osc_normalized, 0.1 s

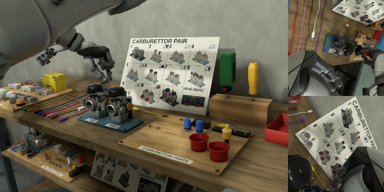R 628 65 988, 8 -43 -90, 100 3 8, 0, tips 17 40 134, 17 62 135, 7 47 74, -11 44 66. L 576 361 1089, -58 -80 18, -27 39 88, 22, tips 15 -31 134, 25 -69 136, 6 -70 135, -11 -70 131. Base. Camera -33 -636 1204, 74 60 -30, 61 -79 -8

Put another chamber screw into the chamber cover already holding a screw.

[-0.008, 0.036, -0.045, 0.000, 0.000, 0.000, 1.00, 0.000, 0.000, 0.000, 0.000, 0.000, 0.000, 0.000, 0.000, 0.000, 0.000, 0.000, 0.000, 0.000, 0.000, 0.000, 0.000, 0.000, 0.000, 0.58, 0.000, 0.000, 0.000, 0.000, 0.000, 0.000, 0.000, 0.000, 0.000, 0.000, 0.000, 0.000, 0.000, 0.000, 0.000]
